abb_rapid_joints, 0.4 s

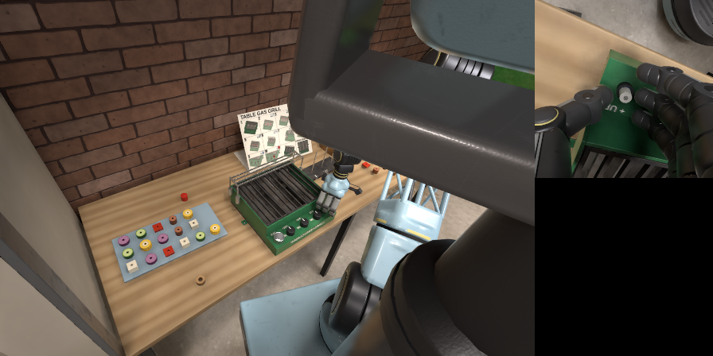R joints 41 47 19 112 -26 29 -135, 586 -249 77, -5 5 -100, -66 75 7, 24, tips 0 -24 176, 30 22 178, 0 23 179, -30 21 178. Torso joints 597. Base. Camera -72 294 947, 69 -26 -68, -27 -96 9
MoveAbsJ [41.1,46.5,19.0,112.4,-26.5,29.4,-134.9], vmax, fine, tool0;
g_MoveTo 24.0;
Set_thumb [0.0,-24.5,175.9];
Set_index [30.3,21.6,177.6];
Set_middle [0.0,22.9,178.7];
Set_ring [-30.3,21.3,177.6];
Set_torso [596.8];
Set_base [0.0,0.0,0.0];

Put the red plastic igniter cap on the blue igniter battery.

MoveAbsJ [42.2,44.3,20.4,112.8,-25.6,31.4,-135.6], vmax, fine, tool0;
g_MoveTo 23.0;
Set_thumb [0.0,-24.3,176.0];
Set_index [30.3,21.2,177.6];
Set_middle [0.0,22.0,177.6];
Set_base [-0.1,0.0,0.0];
